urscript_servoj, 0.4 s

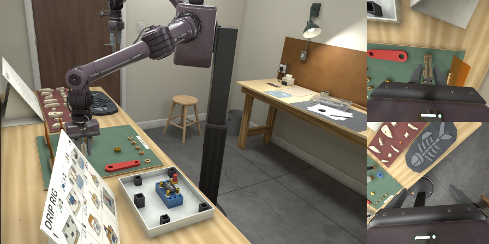R joints 135 31 -128 98 -73 35 149, 504 -183 393, 0 0 -100, 0 -100 0, 110. L joints 65 84 -93 79 -62 2 32, 375 567 105, 0 0 -100, 82 58 1, 30. Torso joints 892. Base. Camera -58 1468 655, 8 -92 -39, -99 -12 8
servoj([2.3490, 0.5365, -2.2368, 1.7053, -1.2741, 0.6139, 2.6088]) # right
rq_move(0) # right
servoj([1.1420, 1.4575, -1.6172, 1.3845, -1.0894, 0.0340, 0.5530]) # left
rq_move(186) # left
set_torso([0.892])
set_base([0.000, 0.000, 0.0000])

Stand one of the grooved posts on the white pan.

servoj([1.1429, 1.4574, -1.6137, 1.3863, -1.0936, 0.0327, 0.5544]) # left
rq_move(255) # left
set_base([0.000, 0.000, -0.0002])
